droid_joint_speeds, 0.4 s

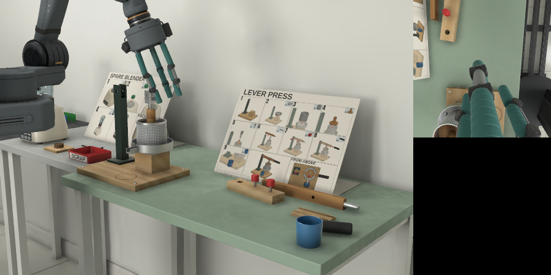R joints -33 97 11 110 0 49 -51, 406 -253 289, 27 -22 -94, -56 -83 3, 50. Torso joints 801. Base. Camera -337 -1471 484, 57 79 -22, 81 -58 0

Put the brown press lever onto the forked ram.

[0.00, 0.01, -0.01, 0.01, 0.01, 0.00, -0.01, 0.61, 0.000, 0.022, -0.103, 0.211]
